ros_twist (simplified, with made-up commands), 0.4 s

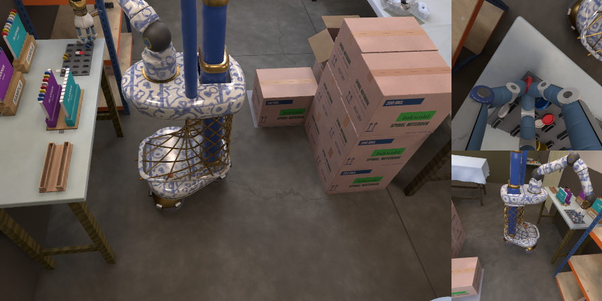R 420 -381 794, -1 0 -100, -13 99 0, 0, tips 0 -8 145, 4 5 144, -7 6 145. Base. Camera -14 1177 1915, -12 -58 -80, -99 13 6

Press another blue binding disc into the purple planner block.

twist: {linear: {x: 0.001, y: 0.026, z: 0.092}, angular: {x: 0.00, y: 0.00, z: 0.00}}
gripper: {position: 0.036}
thumb: {thumb_x: 0.000, thumb_y: 0.000, thumb_z: 0.000}
index: {index_x: 0.002, index_y: 0.000, index_z: 0.003}
middle: {middle_x: 0.000, middle_y: 0.000, middle_z: 0.000}
cmd_vel: {linear: {x: 0.000, y: 0.000}, angular: {z: 0.000}}
